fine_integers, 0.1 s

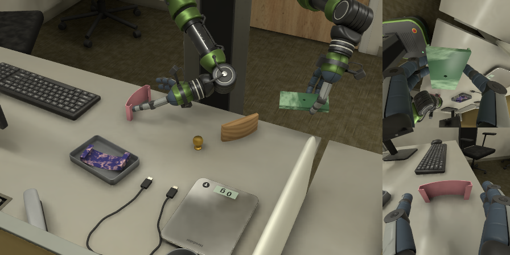R 370 -214 65, -40 -85 -34, -91 43 -1, 126, tips 0 -75 145, 12 74 147, -12 74 147. L 518 239 153, -6 -27 -96, 98 -18 -1, 59, tips 0 39 145, 12 -38 146, -12 -38 146. Base. Camera 1580 -72 907, -78 -1 -62, -1 100 0
37043,-21420,6474,10668,-16880,7541,12610,0,-7525,14531,1152,7370,14657,-1152,7364,14684,51816,23904,15348,22582,18940,-3301,5945,0,3888,14534,1152,-3767,14604,-1151,-3768,14601,0,0,0

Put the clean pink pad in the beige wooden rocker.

36939,-21596,6269,10673,-16904,7502,12610,0,-7519,14535,1152,7322,14670,-1151,7310,14699,51805,23896,15395,22575,18934,-3310,4402,0,2096,14271,1152,-2257,14343,-1152,-2352,14336,0,6,1
